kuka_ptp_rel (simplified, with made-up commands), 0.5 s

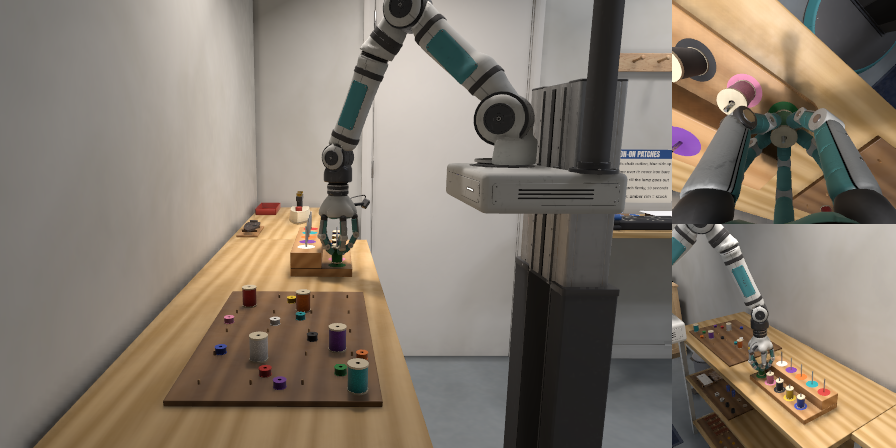R joints 29 36 121 0 23 -100, 437 -209 75, 0 0 -100, 33 95 0, 26, tips 0 -19 146, 18 -6 146, 12 17 146, -13 18 146, -20 -7 146. Torso joints 808. Base. Camera 455 1190 396, -1 -98 -18, -100 1 1

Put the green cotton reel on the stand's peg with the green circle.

PTP_REL {A1 0.01, A2 1.15, A3 -0.39, A4 -0.01, A5 -0.76, A6 0.00}
GRIP(24.0)
SET_thumb({thumb_x 0.0, thumb_y -9.7, thumb_z 4.2})
SET_index({index_x 14.0, index_y -3.0, index_z 7.1})
SET_middle({middle_x 11.9, middle_y 13.1, middle_z 9.0})
SET_ring({ring_x -8.4, ring_y 12.3, ring_z 7.1})
SET_little({little_x -16.2, little_y -7.7, little_z 9.1})
